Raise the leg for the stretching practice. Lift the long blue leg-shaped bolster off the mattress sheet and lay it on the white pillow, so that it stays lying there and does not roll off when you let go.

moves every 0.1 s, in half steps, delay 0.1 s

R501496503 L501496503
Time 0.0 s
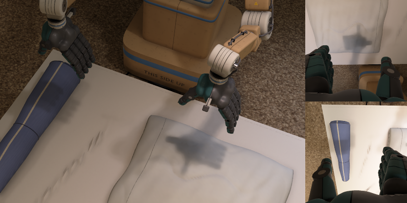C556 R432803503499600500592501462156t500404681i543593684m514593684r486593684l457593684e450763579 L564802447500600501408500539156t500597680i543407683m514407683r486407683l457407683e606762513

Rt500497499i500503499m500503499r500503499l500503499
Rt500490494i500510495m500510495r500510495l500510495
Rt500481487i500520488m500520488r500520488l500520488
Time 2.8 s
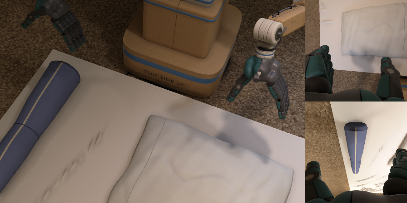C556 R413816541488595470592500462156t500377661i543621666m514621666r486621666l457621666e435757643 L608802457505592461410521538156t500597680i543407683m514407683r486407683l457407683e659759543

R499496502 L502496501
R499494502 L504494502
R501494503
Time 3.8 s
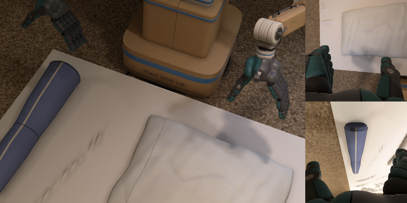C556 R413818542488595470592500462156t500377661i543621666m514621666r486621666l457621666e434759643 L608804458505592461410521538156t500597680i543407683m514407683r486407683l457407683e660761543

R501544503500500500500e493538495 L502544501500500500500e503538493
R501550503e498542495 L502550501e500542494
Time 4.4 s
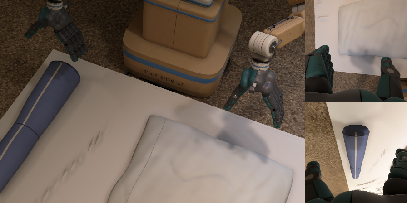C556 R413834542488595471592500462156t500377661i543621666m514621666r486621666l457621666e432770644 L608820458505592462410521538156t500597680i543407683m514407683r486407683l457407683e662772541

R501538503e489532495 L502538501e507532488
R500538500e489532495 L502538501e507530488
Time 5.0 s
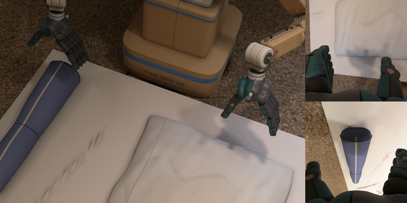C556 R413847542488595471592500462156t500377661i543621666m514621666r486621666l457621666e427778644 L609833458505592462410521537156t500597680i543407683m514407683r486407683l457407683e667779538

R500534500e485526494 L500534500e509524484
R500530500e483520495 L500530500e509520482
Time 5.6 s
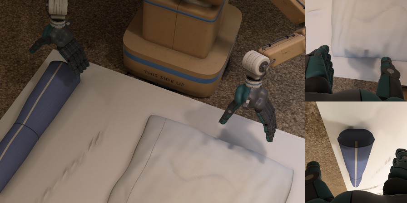C556 R413856542488595470592500462156t500377661i543621666m514621666r486621666l457621666e420779643 L608842458505592461410521537156t500597680i543407683m514407683r486407683l457407683e672780532

hold
hold
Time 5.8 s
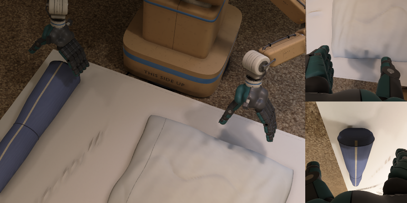C556 R413856541488595470592500462156t500377661i543621666m514621666r486621666l457621666e420779643 L608841458505592461410521537156t500597680i543407683m514407683r486407683l457407683e672780532

hold
R498510499t500505504i500495503m500495503r500495503l500495503
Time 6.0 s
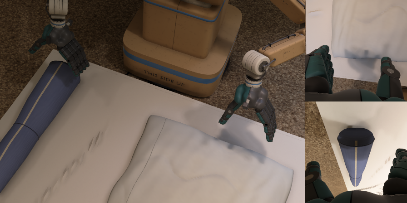C556 R413856541488595470592500462156t500377661i543621666m514621666r486621666l457621666e421779643 L608842458505592461410521537156t500597680i543407683m514407683r486407683l457407683e672780532

R496524494t500510508i500494503m500494503r500494503l500494503
R495542487t500510508i500494503m500494503r500494503l500494503
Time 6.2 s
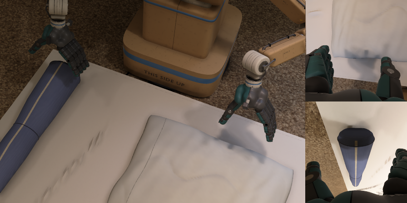C556 R413858541488595470592500462156t500378662i543619667m514619667r486619667l457619667e423783643 L608842458505592461410521537156t500597680i543407683m514407683r486407683l457407683e672781532

R492556482t500508506i500495503m500495503r500495503l500495503
R491568479i500495503m500495503r500495503l500495503
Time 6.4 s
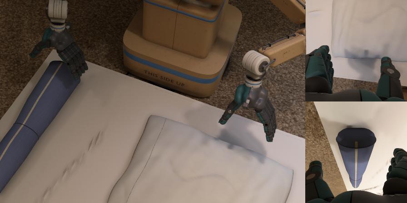C556 R412863539488595470592500462156t500384667i543615669m514615669r486615669l457615669e428791640 L608842458505592461410521537156t500597680i543407683m514407683r486407683l457407683e671781532

R490570477t500503502i500499500m500499500r500499500l500499500 L502496501
R492570477t500509505i500497501m500497501r500497501l500497501
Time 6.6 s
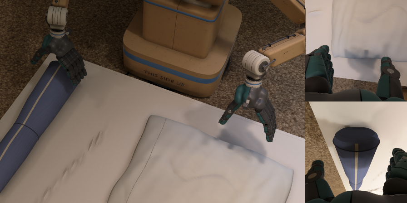C556 R411871537488595470592500462156t500386669i543612671m514612671r486612671l457612671e433798637 L608842458505592461410521537156t500597680i543407683m514407683r486407683l457407683e672780532

R493566480t500501501i500500501m500500501r500500501l500500501
R493554484t500506504i500497502m500497502r500497502l500497502
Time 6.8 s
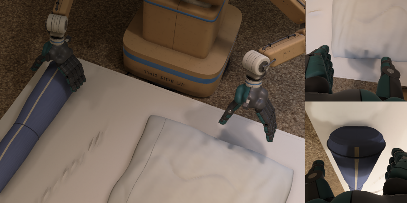C556 R410879534488595470593500462156t500389670i543611671m514611671r486611671l457611671e438804633 L608842458505592461410521537156t500597680i543407683m514407683r486407683l457407683e672780532

R495540487t500511506i500495503m500495503r500495503l500495503
R496530490t500498499i500499501m500499501r500499501l500499501
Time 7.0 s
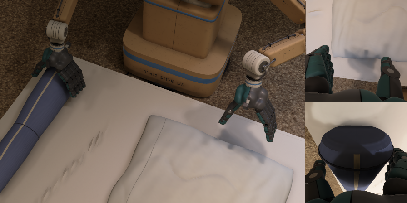C556 R409885532488595470592500462156t500390672i543610672m514610672r486610672l457610672e440807630 L608842458505592461410521537156t500597680i543407683m514407683r486407683l457407683e672780532

R497522492502500501500
R497512497m500501500r500501500l500501500
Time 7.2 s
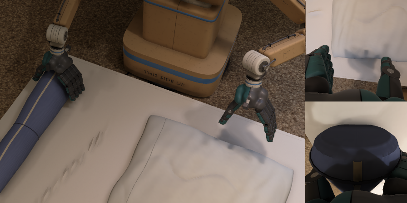C556 R409888531488595470592500462156t500393673i543609673m514609673r486609673l457609673e441808628 L608842458505592461410521537156t500597680i543407683m514407683r486407683l457407683e672780532

Rt500495497
hold
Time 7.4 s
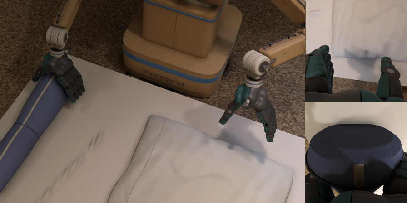C556 R409888531488595471593500462156t500389671i543610673m514610673r486610673l457610673e441808627 L608842458505592461410521537156t500597680i543407683m514407683r486407683l457407683e672780532

Rt500497498
Rt500502501i500497502m500497502r500497502l500497502
Rt500506504i500495504m500495504r500495504l500495504
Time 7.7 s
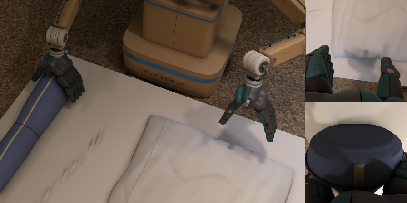C556 R409888531488595471593500462156t500387669i543609673m514609673r486609673l457609673e441808627 L608842458505592461410521537156t500597680i543407683m514407683r486407683l457407683e672780532

Ri500495504m500495504r500495504l500495504
Ri500495504m500495504r500495504l500495504
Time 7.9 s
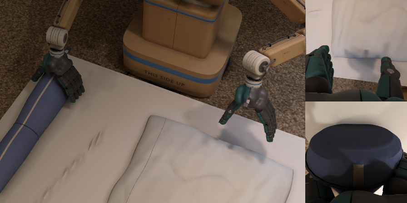C556 R409888531488595471593500462156t500390671i543606676m514606676r486606676l457606676e441808627 L608842458505592461410521537156t500597680i543407683m514407683r486407683l457407683e672780532

Rt500499499i500501499m500494504r500494504l500494504
Rm500493504r500493504l500493504
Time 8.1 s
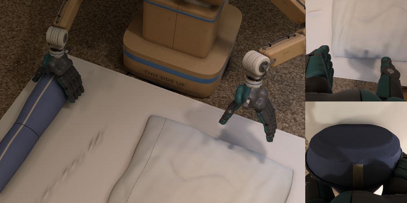C556 R409888531488595471593500462156t500390672i543604677m514604677r486604677l457604677e441808627 L608842458505592461410521537156t500597680i543407683m514407683r486407683l457407683e672780532

Rm500493504r500493504l500493504
Rt500498499
Rt500498499
Rm500495503r500495503l500495503
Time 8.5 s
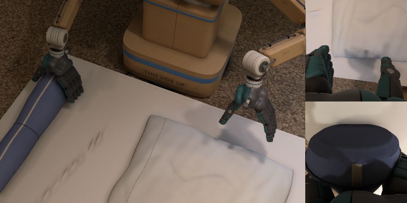C556 R409888531489595471592500462156t500387669i543601679m514601679r486601679l457601679e441808627 L608842458505592461410521537156t500597680i543407683m514407683r486407683l457407683e672780532

hold
Rm500495503r500495503l500495503
Ri500506496
Rm500495503r500495503l500495503
hold
Rt500510506i500496502m500496502r500496502l500496502
Rt500521511i500491504m500491504r500491504l500491504
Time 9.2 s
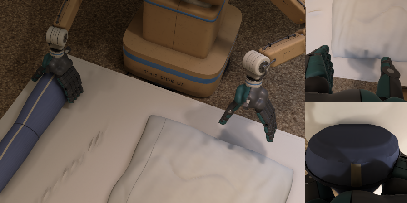C556 R409888531489595471592500462156t500388670i543600680m514600680r486600680l457600680e441808627 L608842458505592461410521537156t500597680i543407683m514407683r486407683l457407683e672780532

Rt500530514i500487505m500487505r500487505l500487505
Rt500527511i500488504m500488504r500488504l500488504
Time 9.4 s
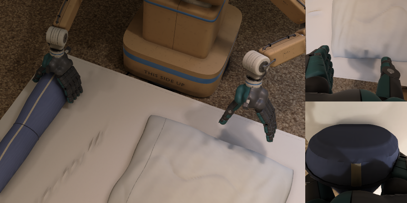C556 R409888531489595471592500462156t500399676i543594682m514594682r486594682l457594682e441808627 L608842458505592461410521537156t500597680i543407683m514407683r486407683l457407683e672780532

Rt500534513i500478505m500478505r500478505l500478505
R497504501t500532512i500480504m500480504r500480504l500480504
